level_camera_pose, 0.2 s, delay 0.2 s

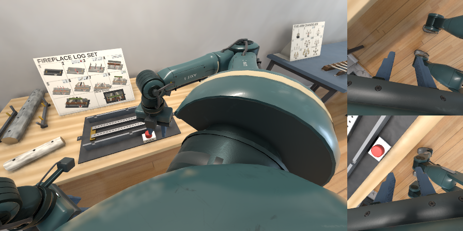R -62 396 295, 0 100 1, 97 0 -23, 42. L -261 437 69, 9 98 15, 86 0 -51, 40. Base. Head -59 46. Camera 527, 0 72 70, 100 0 0
R484599324500600501597500477042 L435609267509598515586500449040 B500500500 E500500

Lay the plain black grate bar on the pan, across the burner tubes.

B513567370 E501500
